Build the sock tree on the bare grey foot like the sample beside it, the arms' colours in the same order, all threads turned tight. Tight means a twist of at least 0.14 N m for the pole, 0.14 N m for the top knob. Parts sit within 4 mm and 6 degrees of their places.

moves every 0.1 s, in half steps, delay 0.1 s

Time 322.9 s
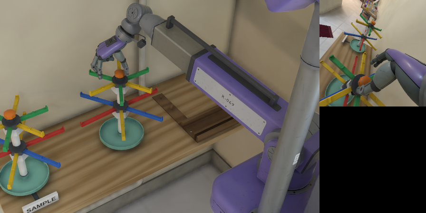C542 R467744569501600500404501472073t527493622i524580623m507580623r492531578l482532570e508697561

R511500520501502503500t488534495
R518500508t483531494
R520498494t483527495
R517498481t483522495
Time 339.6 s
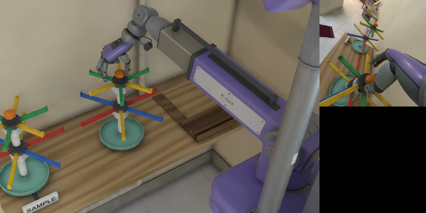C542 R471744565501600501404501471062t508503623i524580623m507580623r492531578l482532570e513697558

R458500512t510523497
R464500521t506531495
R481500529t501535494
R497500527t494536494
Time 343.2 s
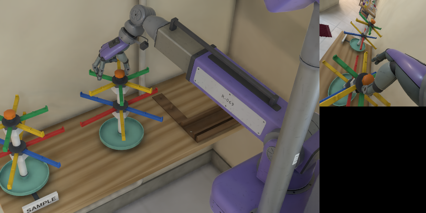C542 R469744567502600500403502476077t514501623i524593622m507593623r492531578l482532570e511697559

R486500496t495521496
R488500497
R490498498t496521496
R492498499t496520496
R492498499
R493498497t496519497
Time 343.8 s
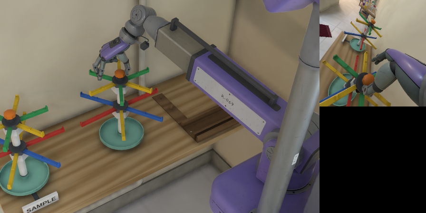C542 R470744567501600500403501475076t513501622i524593622m507593623r492531578l482532570e512698559

R495498498t497518497
R496498498
R496498498
R496498498t500507499i500497500m500497500
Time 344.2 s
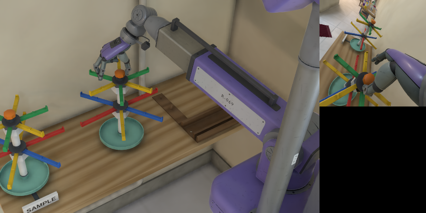C542 R470744567501600500403501475075t513503622i524593622m507593623r492531578l482532570e512698559

R500498500t501501500i500494501m500494500
R507498503t501500500i500491501m500491500
R515498507t501500500i500492500m500490500
R518498508m500495500
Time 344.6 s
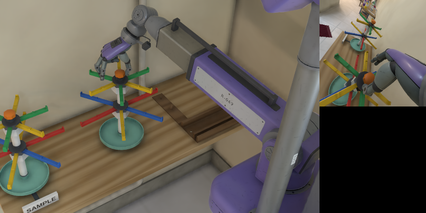C542 R471744567501600500403501475069t514504622i524587623m507588623r492531578l482532570e513698560

R521498507i500496500m500496500
R519498506500498500500t500505500i499499500
R514496504499492502500t500501500i500498500m500499500
R505498502499490502500t500503500i500499500m500499500
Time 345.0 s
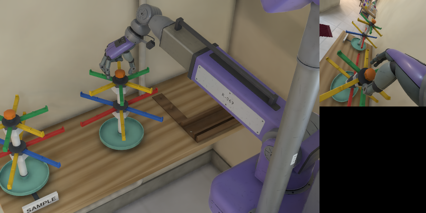C542 R474744569501600500403501474061t515505622i524581623m507581623r492531578l482532570e516698561

Rt500505500
R503498499t500505500
Rt500505500
Rt500505500
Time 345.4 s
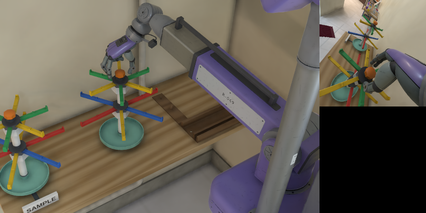C542 R475744569500600500405500470055t515510622i524580623m507580623r492531578l482532570e516698562

Rt500505500i500497500m500497500l501500500
Rt500501500i500499500m499500500l500500501
Rt500501500i500501500
Ri500501500m500501500
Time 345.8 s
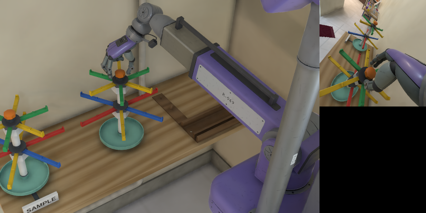C542 R475744569500600500405500470049t515514622i524579623m506579623r492531578l482532570e516698562

Rt500502500i500497500m500496500
Rt500504500i500495500m500495500
Rt500504500i500495500m500495500
Ri500495500m500495500
Rt500502500i500495500m500495500
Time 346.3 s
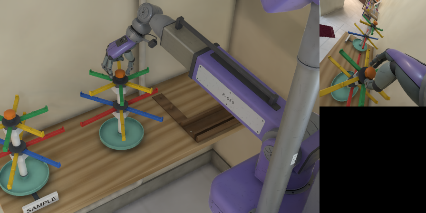C542 R475744569500600500405500470043t515518622i524576623m506575623r492531578l482532571e516698562

Rt500502500i500495500m500495500
Rt500504500i500495500m500495500
Rt500505500i500495500m500495500
Rt499505500i500495500m500495500
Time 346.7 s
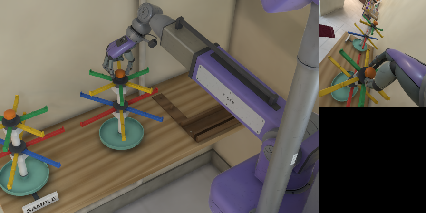C542 R475744569500600500405500470034t516520622i524570623m506569623r492531578l482532571e516698562

Rt499500500i500495500m500495500
Rt500503499i500499500m500498499
Rt501513497i499495499m500495498r500500498l501500498
Rt502522494i498492498m500492497r500499496l502499496
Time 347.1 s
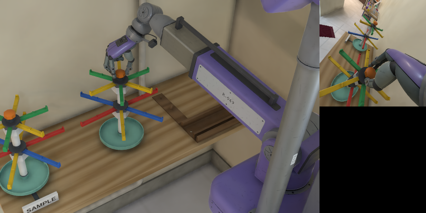C542 R475744569500600500405500470030t515521622i524566623m506566623r492531578l482532571e516698562

Rt502525492i498489497m500489496
R504498500500502500500r500499496l502499496
R506498501502508501500t502525492i499488497m499487495r500499496l501499496
R506498501502512501500r500499496l501499496
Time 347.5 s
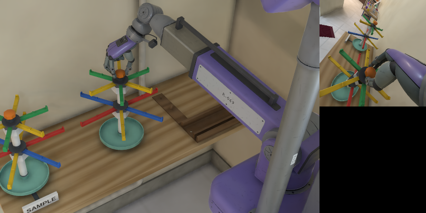C542 R475744569500600500404500471027t515523622i524566623m506566623r492530574l483531566e517698562

R506498501500514500500t503524492r500499496l501499496
R506498501500514500500r500499496l501500496
R504498500500516500500i497487497r500499496
R504498500500516500500t505523493r500499496
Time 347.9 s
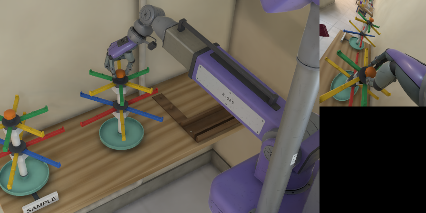C542 R475744569500600500402500481027t513524622i525566623m505566623r492529570l484530560e518698560

R504498502500514500500r500499496l500500498
R504498500500514500500
R504498500500516500500
R504498502500514500500t509523493r500501498l500501499
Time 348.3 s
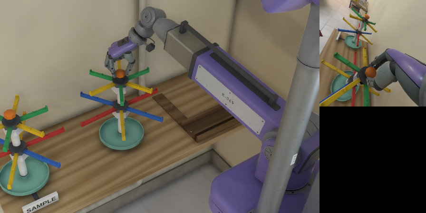C542 R475744569500600500400500491026t511525622i524566623m505566623r492528566l483530558e519698557

R504498502500510500500
R504498502502508501500
R503498499500498500500t511523493r499501498
hold
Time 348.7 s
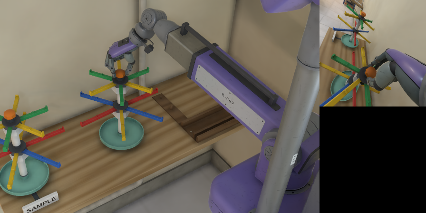C542 R475744569500600500400500497026t511525622i524565623m505566623r492529565l483531556e520698555

hold
Rt511523492i497486496
hold
Rt508515496i498491498m500491497r500500499
Rt502504500i500498500m500498500r500500499
R504498502497502501500t500499500i500501500m500501500r499500500
Rr499500500
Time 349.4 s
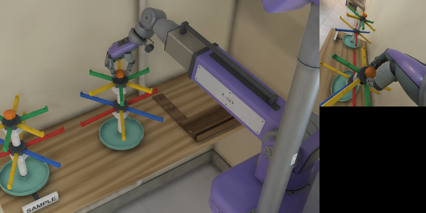C542 R475744569500600500400500495028t511524622i525566623m505567624r492529564l483531556e520698556

Rt501499500i500501500m500501500r500501500
R503498499i500501500r500500499
R503490499502500501500t501496500i500503500m500504500r500500499
R505462498510502502500t502494500i500508500m500509499r500500504l500500505
R500444489523510503500t502494500i499509500m500510499r500501507
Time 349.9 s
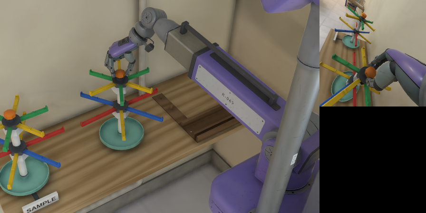C542 R475744570499600499400499495032t512522622i525569623m505569624r492529565l483531556e520698556

R476460470538530504500t502497500m501506500r500501505l500501507
R447486452546550501500t502500500m501502500r500501503l500501509
R420500438544564495500r500501503l500500506
R406510432540570489500r500501503l500500505
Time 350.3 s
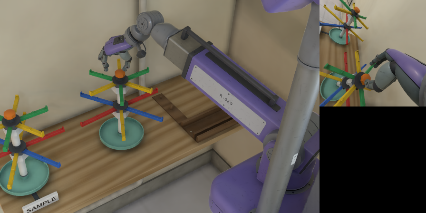C542 R470737565501598522401498515046t514517622i524577623m506578623r492530571l482531564e517693538

R401532432533570484500r499501503l500501504
R408558437529566484500r499501503l500501502
R430590451522554486500l500501502
R456612467515542487500r500500502l500501502
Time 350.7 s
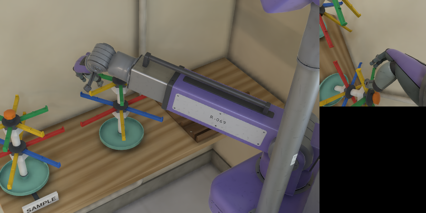C542 R451743552527588538420498560045t515517622i524578623m506578623r491531576l482532569e486701510

R477624479508530488500
R487620485504522491500
R499596493501514494500l501500501
R504566500499508497500
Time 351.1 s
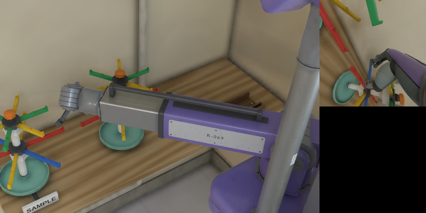C542 R445768547543582537437499578045t515518622i524578623m506578623r491532578l481533570e468723502

R506534501
hold
hold
R502496501
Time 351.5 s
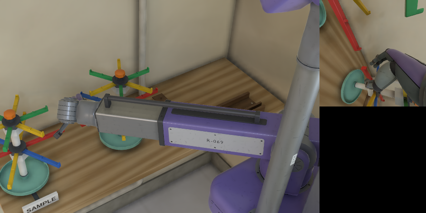C542 R446777547546582535440500580045t515518622i524578623m506578623r491532578l482532571e466731502

hold
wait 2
R502496501
hold
R502498501
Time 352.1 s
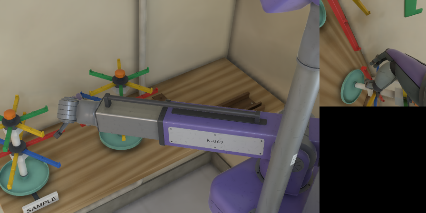C542 R446777547546582535440500580045t515518622i524578623m506578623r491532578l482532571e466731503

hold
Ri500497500m500499500
R505508502t500504500i500494500m500496500
R508522506t500508500i500492500m500492500
R510526507500498500500t500510500i500492500m500490500
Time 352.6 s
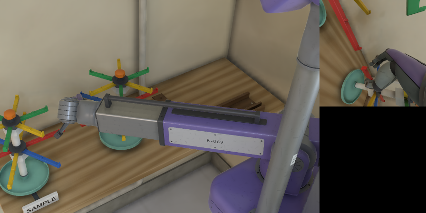C542 R446778547546582535440500580040t515519622i524574623m506575623r491532578l482532571e467731503

R508522506t500509500i500493500m500495500
R502512510500506500500t500504500m500495500
R494502517500514500500m500499500
R489498519500518500500t501505498i500495499m500495499r500499498l501500499
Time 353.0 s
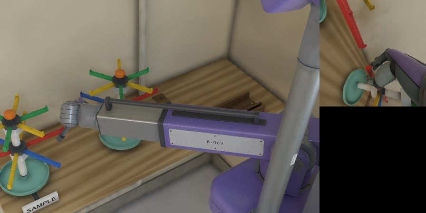C542 R447783549547582534442500581023t515528622i524566623m506567623r491532578l482532571e467736504

R490498517500516500500t500501500i500499500m500498500r500500499l501500500
R495498511500510500500t500501500m500499500
Ri500502500l500500501
R506494492500494500500
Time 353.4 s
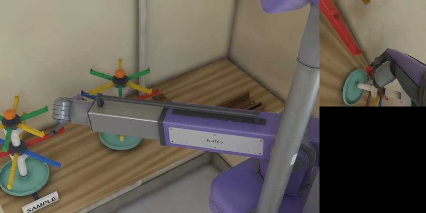C542 R445783552550582529450500586020t515530622i524564623m506565623r491532578l482532570e461736508

R509486480500484500500
R503474477500484500500
R495462482
R491466490
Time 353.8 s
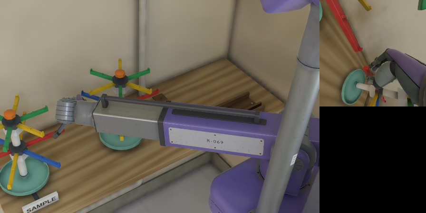C542 R445779548547582533443500582020t515530622i524565623m506565623r491532578l482532570e464734505

hold
hold
hold
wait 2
R506478476
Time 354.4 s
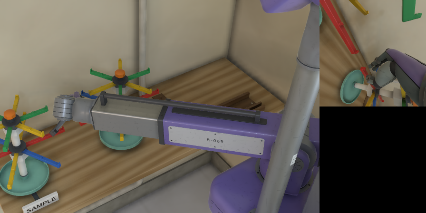C542 R444776548547582533443500582020t515530622i524565623m506565623r491532578l482532570e463730504

R514460449t500497500i500504500m500504500
R534454423t500493500i500509500m500507500
R551458411t500490500i500512500m500510500
R549466419t500489500i500511499m500511500
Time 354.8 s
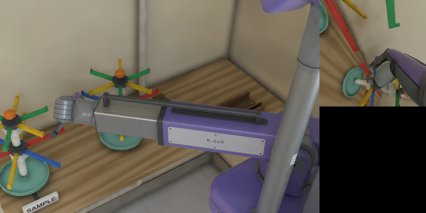C542 R447770538547582533442500582026t515527622i524568624m506568623r491532578l482532570e467725496

R538474440t500491500m500509500
R522486466i500504500m500505500
hold
hold
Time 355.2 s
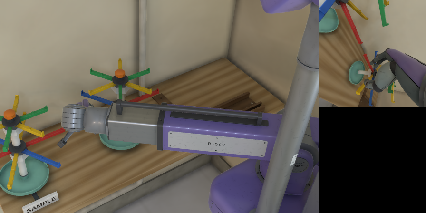C542 R455765525547582533442500582048t515516622i524579623m507580623r491532578l482532570e475721484

hold
hold
hold
hold
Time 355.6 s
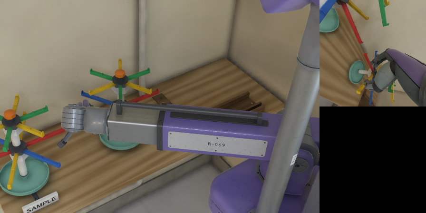C542 R455765525547582533443500582050t515515622i524580623m507580623r491532578l482532570e475721484

hold
hold
hold
hold
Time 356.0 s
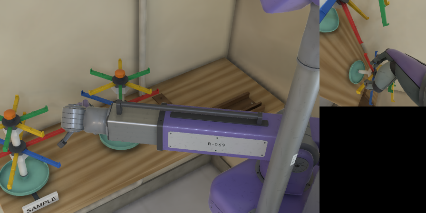C542 R455765525547582533443500582050t515515622i524580623m507580623r491532578l482532570e475721484

hold
hold
hold
hold
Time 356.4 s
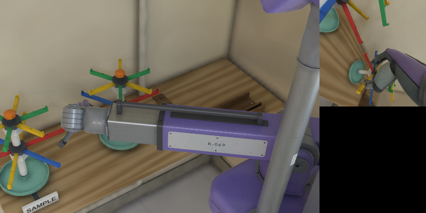C542 R455765525547582533443500582050t515515622i524580623m507580623r491532578l482532570e475721484

done
